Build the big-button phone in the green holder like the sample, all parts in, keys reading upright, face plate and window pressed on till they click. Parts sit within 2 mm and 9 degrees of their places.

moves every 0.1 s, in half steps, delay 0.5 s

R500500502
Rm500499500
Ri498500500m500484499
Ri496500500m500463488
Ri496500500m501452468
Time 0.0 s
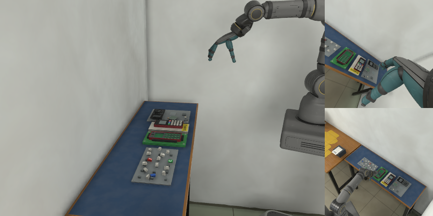C520 R561550535500600500410500543081t513490603i518589604m503590605e665508526

Ri497500500m502463463
Rm502482472
Rm501495487
Rm500498494
Rm500500495
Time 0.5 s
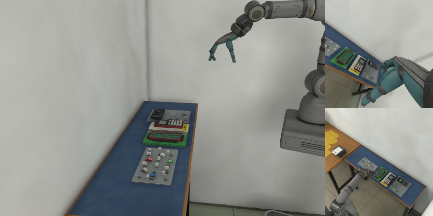C520 R561550535500600500410500543074t513490603i515589604m503564600e665508526

Rt500506501i499495501
R498498502t500509500i499490498
Rt500512495i500488494
Rt500513488i500487487
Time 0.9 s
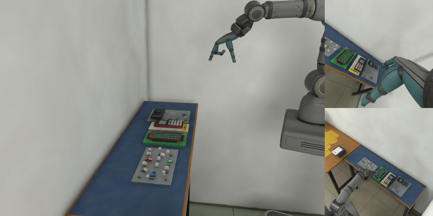C520 R561550535500600500410500543060t513489603i513589604m505537567e665508526

Rt500512487i501489488
Rt500511491i500490493
Rt501511496i501490498
Rt501510498i500495499
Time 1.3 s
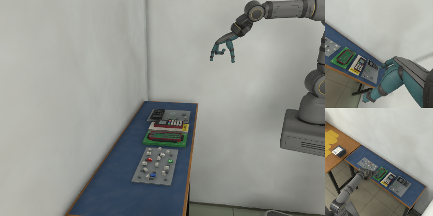C520 R561550535500600500410500543050t513496604i512581604m505537562e665508526

Rt501505499i501495500
Ri500497500
hold
hold
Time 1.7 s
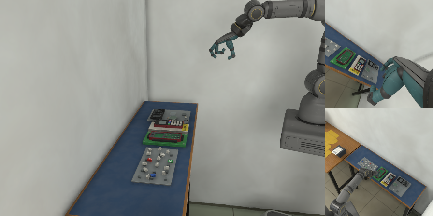C520 R561550535500600500410500543028t513511592i513566592m505537562e665508526

Ri500499500
Rt500504499i501494498m500500499
Rt500501500i500499500m500500501
Rt500504499i501496498m500500499
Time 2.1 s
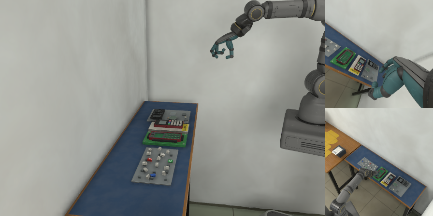C520 R561550535500600500410500543018t514518590i514560592m505537562e665508526

Rt500500501i500503501m500500501
hold
Ri499503501
Rt500499500
hold
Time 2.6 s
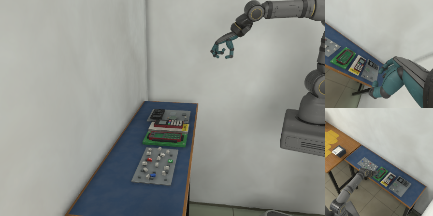C520 R561550535500600500410500543014t514520590i514557591m505536562e665508526

hold
hold
R499500504
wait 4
B503502502
B509508507
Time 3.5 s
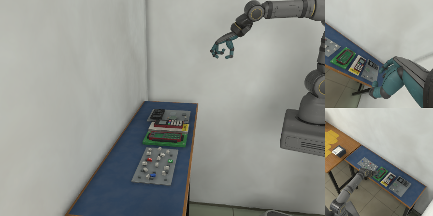C520 R561550535500600500410500543015t514520591i514559591m505536563e665508526

B518518514
B528527522
B536535529
B543541534
B547546537
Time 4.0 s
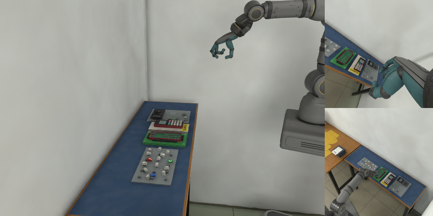C520 R561550535500600500410500543015t514520591i514559591m505536563e664508526

B550548539
B550549540
B549548539
B545544537
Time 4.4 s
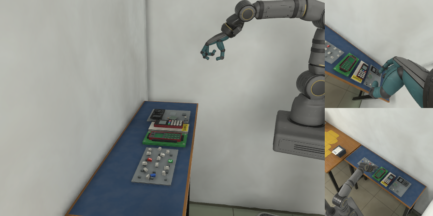C520 R548550525500600500408500538015t514520591i514559591m505536563e651508521

B540539532
B533532527
B525524520
B516514512
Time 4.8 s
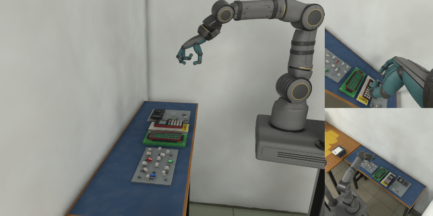C520 R522550502500600500404500528015t514520591i514559591m505536563e626508510

hold
hold
R504498502
hold
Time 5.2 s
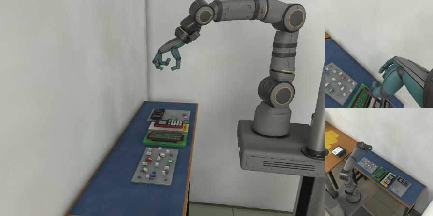C520 R505550482500600500402500520015t514520591i514559591m505536563e606508497

hold
hold
hold
R500504502
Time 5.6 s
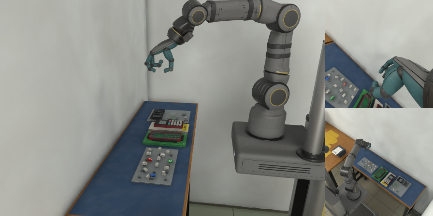C520 R499550475500600500401500517015t514520591i514559591m505536563e601508494

R500516502e500516500
R500532502e500532500
R498548502e500548500
R498560502e500552500
R498562502e500552500
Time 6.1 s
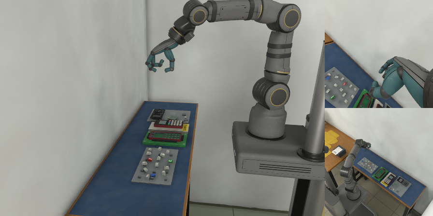C520 R499550475500600500401500517015t514520591i514559591m505536563e601508494

R500560502e500552500
R500554502e500552500
R500552502e500552500
R500548502e500552500
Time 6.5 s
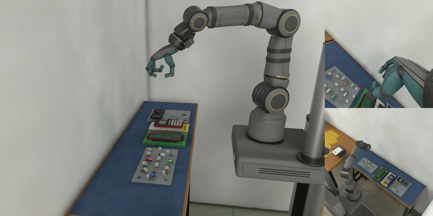C520 R499555475500600500401500517015t514520591i514559591m505536563e601512495

R498550502e500552500
R498550502e500552500
R498550502e500552500
R500552502e500552500
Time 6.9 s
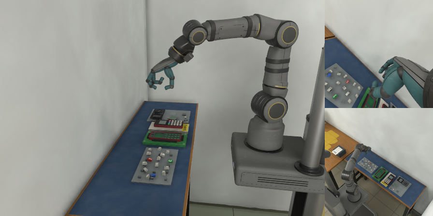C520 R499566475500600500401500517015t514520591i514559591m505536563e601521494

R500550502e500552500
R500544502e500552500
R500528502e500544500
hold
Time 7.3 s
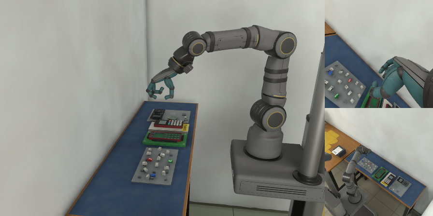C520 R499574475500600500401500517015t514520591i514559591m505536563e601529494

hold
hold
R498502500
hold
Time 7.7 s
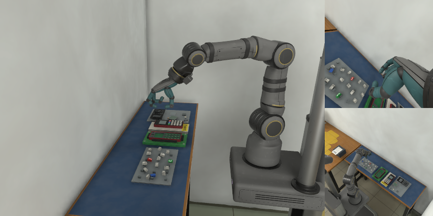C520 R499582475500600500401500517015t514520591i514559591m505536563e601538494

hold
R512514501495518491500
R526530503490540483500
R542550502482566474500
R554562503475584469500
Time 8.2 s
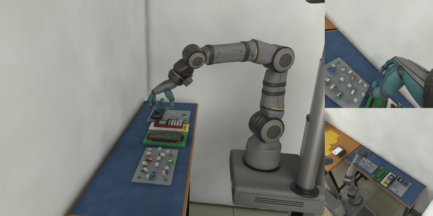C520 R499583475500600500401500517015t514520591i514559591m505536563e601541494

R562572502467594469500
R568576505461600470500
R570576505458600476500
R568572505458596482500
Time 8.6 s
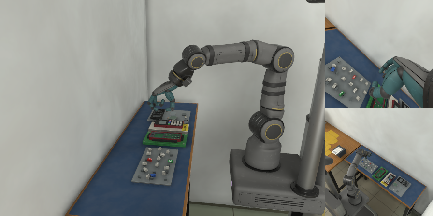C520 R501585475503600498403504525015t514520591i514559591m505536563e601541494

R560562504463582488500
R548548503471566493500
R530530503480540496500
R514514501490520499500
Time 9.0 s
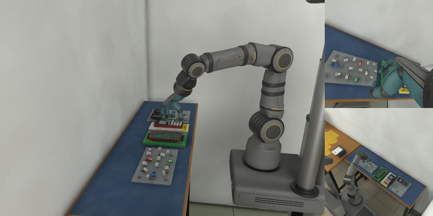C520 R511596474514596476430527566015t514520591i514559591m505536563e600541494

hold
hold
hold
hold
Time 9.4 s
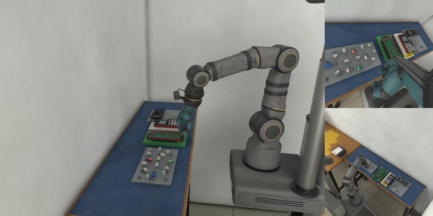C520 R521607474502587450472548583015t514520591i514559591m505536563e606542494

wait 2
R495486514500492498500
R489474529500480496500
R478468558503456494500
R468472583505434490500
R457478610507412487500
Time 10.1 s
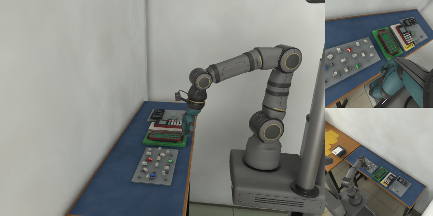C520 R523609474498584446479552583015t514520591i514559591m505536563e608542495

R451482628512396485500
R448490638513388487500
R448494640517384490500
R450498640519384492500
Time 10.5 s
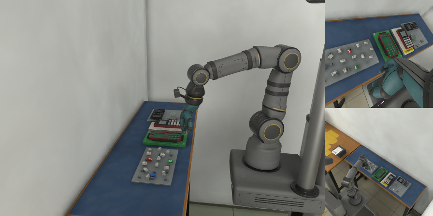C520 R522606478505585447472552581015t514520591i514559591m505536563e606542495

R452500638521382494500
R456502638520384498500
R458502637520384500500
R460502637520384504500
